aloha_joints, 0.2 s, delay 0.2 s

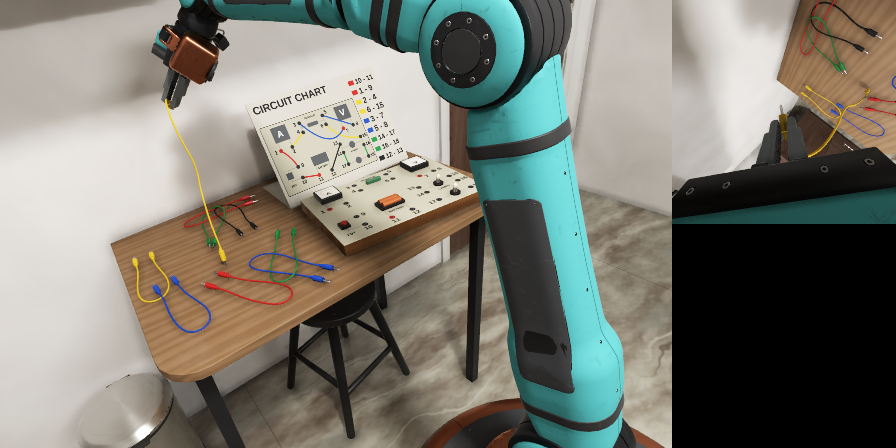R joints -35 10 76 26 64 -124, 677 531 1119, 18 59 -78, -38 -69 -61, 10. Base. Camera -236 316 1298, 85 -7 -52, -17 -97 -15
[-0.604, 0.183, 1.321, 0.445, 1.122, -2.170, 0.09, 0.000, 0.000, 0.000]

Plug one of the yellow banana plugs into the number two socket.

[-0.400, 0.102, 1.504, 0.697, 1.341, -1.976, 0.00, 0.000, 0.000, 0.000]
